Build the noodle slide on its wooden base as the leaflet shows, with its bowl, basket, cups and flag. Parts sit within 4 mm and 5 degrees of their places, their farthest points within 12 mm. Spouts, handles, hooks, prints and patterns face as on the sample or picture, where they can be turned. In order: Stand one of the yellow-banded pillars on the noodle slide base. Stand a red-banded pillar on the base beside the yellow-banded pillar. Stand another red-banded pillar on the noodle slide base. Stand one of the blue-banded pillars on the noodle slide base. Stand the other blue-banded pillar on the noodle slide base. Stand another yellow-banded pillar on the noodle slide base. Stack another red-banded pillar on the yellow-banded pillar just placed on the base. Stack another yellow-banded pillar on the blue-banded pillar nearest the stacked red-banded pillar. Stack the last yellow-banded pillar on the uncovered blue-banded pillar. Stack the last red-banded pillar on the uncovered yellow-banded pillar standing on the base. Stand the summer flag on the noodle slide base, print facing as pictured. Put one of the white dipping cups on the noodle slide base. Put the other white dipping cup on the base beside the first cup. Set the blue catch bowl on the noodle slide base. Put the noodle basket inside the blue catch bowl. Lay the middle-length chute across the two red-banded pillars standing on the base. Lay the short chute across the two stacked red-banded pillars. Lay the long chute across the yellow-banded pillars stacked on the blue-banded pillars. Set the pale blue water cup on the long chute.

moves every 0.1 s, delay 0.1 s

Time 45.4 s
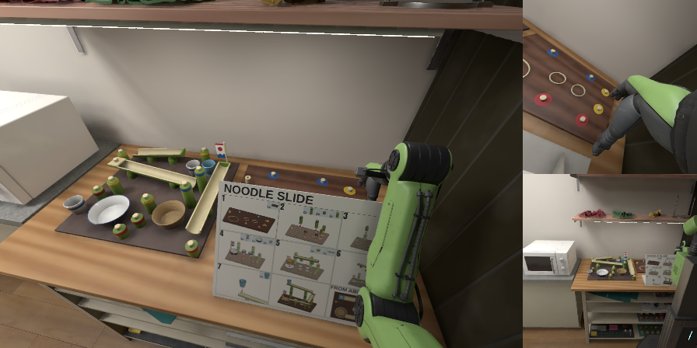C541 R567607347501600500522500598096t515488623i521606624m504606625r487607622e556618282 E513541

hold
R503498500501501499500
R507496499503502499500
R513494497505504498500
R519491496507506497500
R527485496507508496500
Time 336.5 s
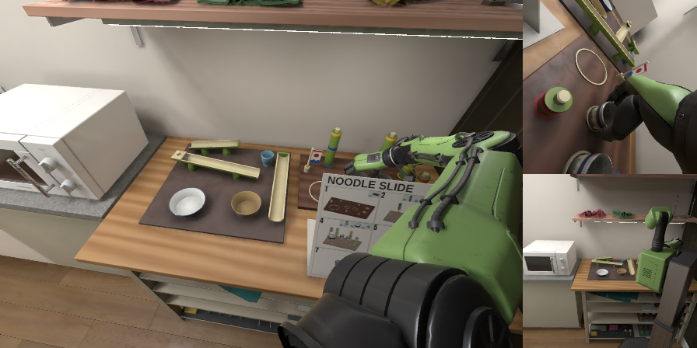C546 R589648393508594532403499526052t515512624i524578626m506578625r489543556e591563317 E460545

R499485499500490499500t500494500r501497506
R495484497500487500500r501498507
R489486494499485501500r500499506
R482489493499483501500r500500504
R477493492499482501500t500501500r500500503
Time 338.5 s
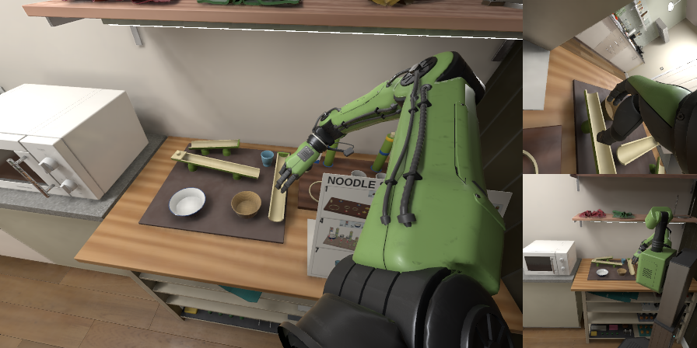C546 R516630367472595511433489427067t515506624i524587626m506587625r490540566e564536334 E460545

R453490476502498492500
R456492475504502491500
R461494475506505492500
R471497477506509496500
R480500480506513499500
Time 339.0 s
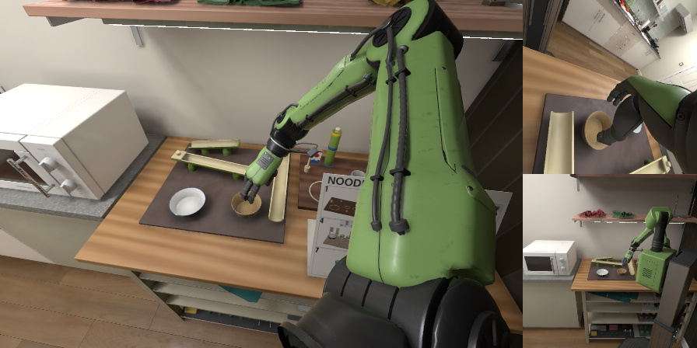C546 R495626355487598517432504427067t515506624i524587626m506587625r490540566e551524335 E460545

R488504484505515503500
R494505486504516506500
R497506488502517507500
R499507489502517507500
R501508490502517507500
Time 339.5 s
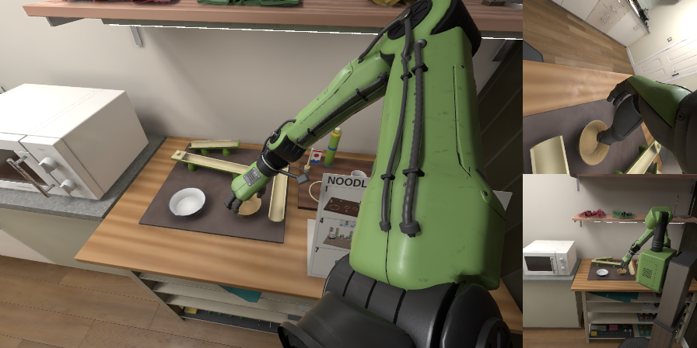C546 R488628346489595528414505449067t515506624i524587626m506587625r490540566e557524333 E460545

R503508491501517507500
R505508491501517507500
R506508492501517506500
R508508493500517506500
R508508493499517506500
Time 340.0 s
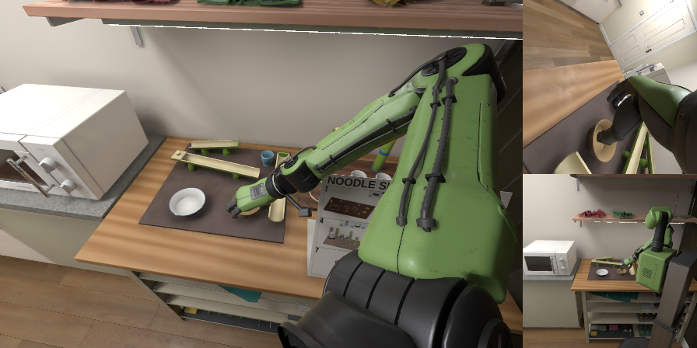C546 R491633341487593535402493483067t515506624i524587626m506587625r490540566e576542329 E460545

R509508493499517505500
R511508494499517504500
R511508494499517504500
R511507494499516504500
R510506495499514502500
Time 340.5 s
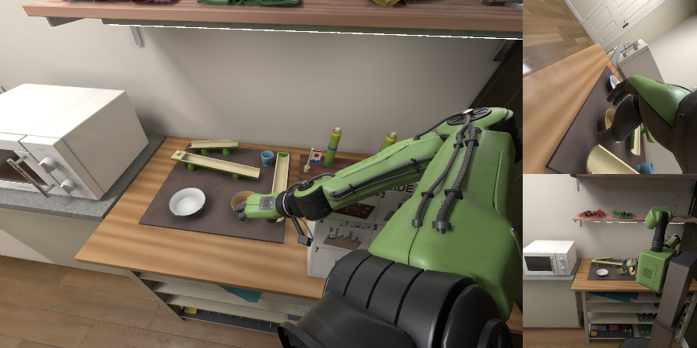C546 R497637338490592537403483516067t515506624i524587626m506587625r490540566e591562318 E460545

R508505496499511502500
R504503498499506501500
hold
hold
hold
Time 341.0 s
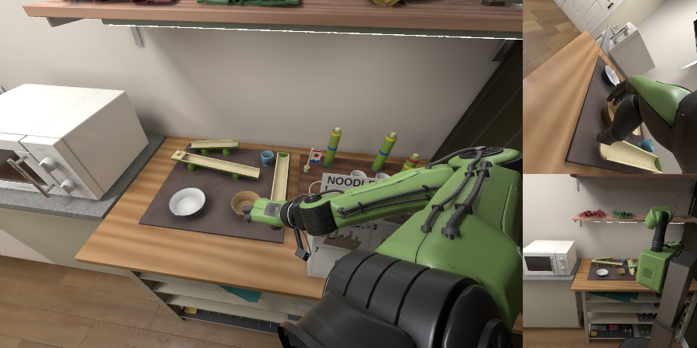C546 R500639336493593537406481529067t515506624i524587626m506587625r490540566e594568313 E460545

hold
B499500503
B496500512
B491500526
R500499499 B487500540
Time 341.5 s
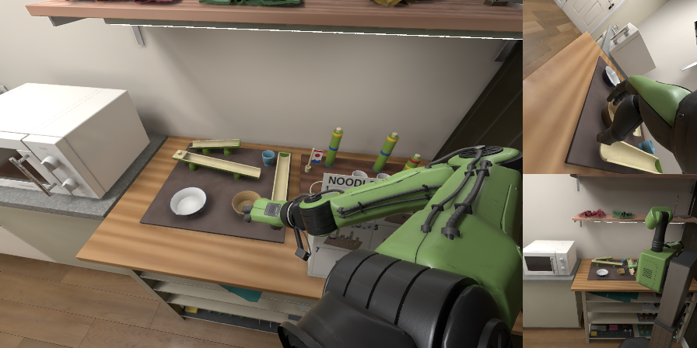C546 R500639336493593537406482529067t515506624i524587626m506587625r490540566e593568314 E460545

B483499552
R499499499 B480499561
B478499567
B476498571
B475498574
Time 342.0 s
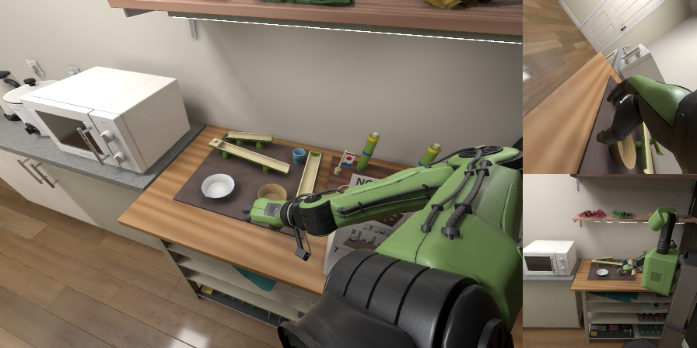C546 R500639336493593537406481529067t515506624i524587626m506587625r490540566e594568314 E460545

B476498572
B477498568
B479499563
B481499555
B485499545
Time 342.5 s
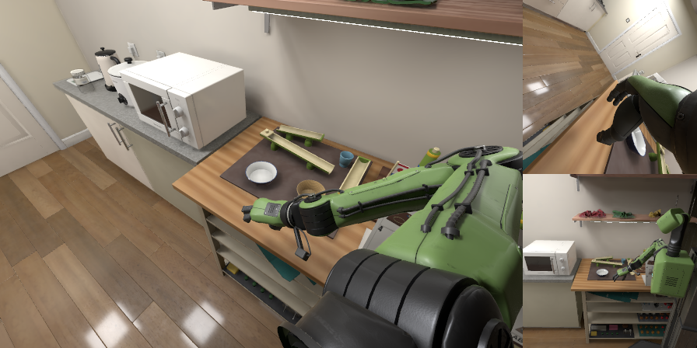C546 R499639336493593537406481529067t515506624i524587626m506587625r490540566e592568315 E460545

B489499534
B493500520
R500501501 B498500508
B506500503
B515500505
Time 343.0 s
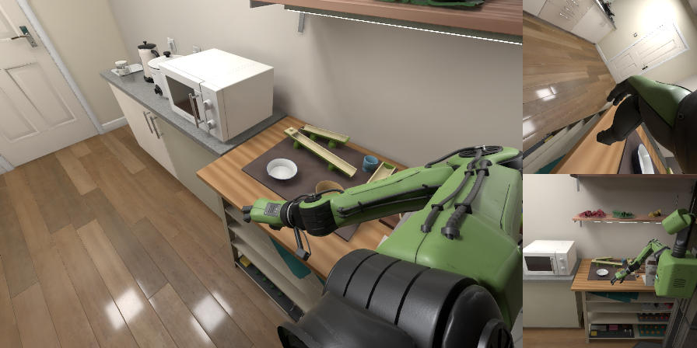C545 R499639336493593537406481529067t515506624i524587626m506587625r490540566e594568314 E460545

B524500509
B533500513
B542500516
B550501519
B556501521
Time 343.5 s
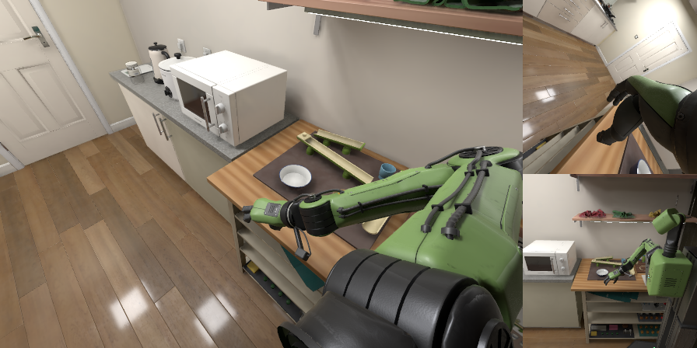C545 R499639336493593537406481529067t515506624i524587626m506587625r490540566e590568317 E460545

B560501521
B564501522
B567501524
B568501524
B567502524
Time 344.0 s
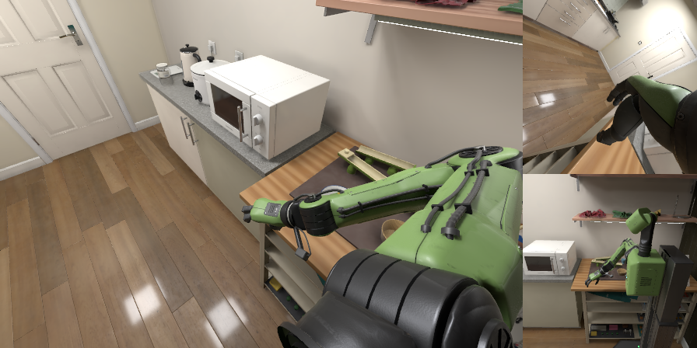C545 R499639336493593537406481529067t515506624i524587626m506587625r490540566e590568317 E460545

B565502523
B562501520
B558501518
B552501518
B545501516
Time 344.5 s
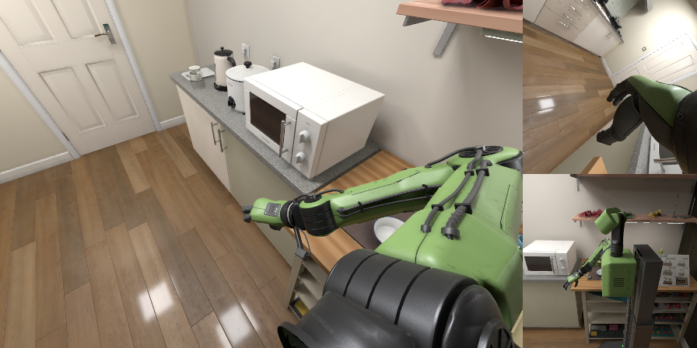C546 R500639336493593537406482529067t515506624i524587626m506587625r490540566e594568313 E460545

B537501512
B529500509
B519500506
B509500504
B503500499
